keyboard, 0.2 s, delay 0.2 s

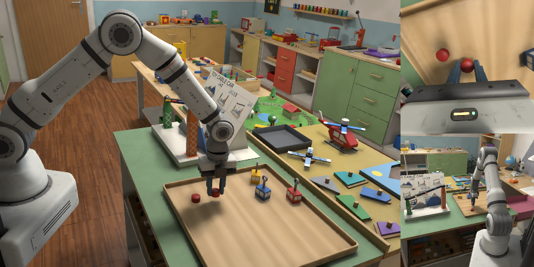R 70 618 867, 0 100 0, 97 0 25, 29. Base. Camera 668, 2 43 90, 100 -4 0

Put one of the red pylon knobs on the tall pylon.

> a12 r43 w35 q16 x29
